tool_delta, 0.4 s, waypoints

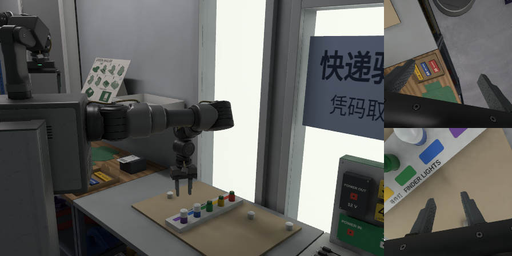R -34 644 1350, 0 100 -1, -96 0 -28, 44. L -597 196 1340, 0 100 0, -98 0 -19, 110. Base. Camera 737, 0 25 97, 100 0 0

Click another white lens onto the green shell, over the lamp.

R372533529500499500500 L501501500500500500500 B500500500
